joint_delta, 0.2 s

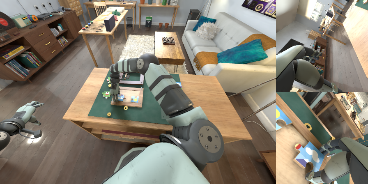R joints 107 10 25 60 4 -77 -137, 523 -133 37, 0 0 -100, -75 66 0, 54, tips 13 5 105, 20 72 106, 6 72 105, -8 36 47. L joints 135 -10 -40 118 -59 34 -37, 558 263 161, 44 4 -90, -84 38 -39, 81, tips 13 10 103, 18 -89 104, 3 -89 105, -11 -90 102. Torso joints 674. Base. Head -34 52. Camera 117 -42 600, 51 -34 -79, -56 -83 0

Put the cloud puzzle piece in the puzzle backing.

R500499500500500501500502t500499500i500502500m500501500r500500500 B500500500
